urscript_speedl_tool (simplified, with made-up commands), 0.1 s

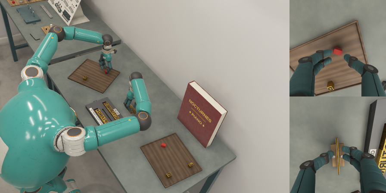R 88 1295 1176, 1 100 0, -82 0 -57, 20, tips 0 -19 145, 12 18 146, -12 19 146. L -104 1288 1495, -1 100 0, 64 0 -76, 30, tips 0 24 145, 12 -23 146, -12 -23 147. Base. Camera 1336, 9 71 70, 99 -12 0

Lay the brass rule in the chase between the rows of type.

right: speedl(in_tool([-0.001, -0.001, 0.027, 0.00, 0.00, 0.00]), a=5)
right: rq_move(216)
right: set_thumb([0.000, -0.027, 0.016])
right: set_index([0.000, 0.018, 0.016])
right: set_middle([0.000, 0.000, 0.000])
left: speedl(in_tool([0.000, 0.000, 0.000, 0.00, 0.00, 0.00]), a=5)
left: rq_move(192)
left: set_thumb([0.000, 0.000, 0.000])
left: set_index([0.000, 0.000, 0.000])
left: set_middle([0.000, 0.000, 0.000])
set_base([0.000, 0.000, 0.00])
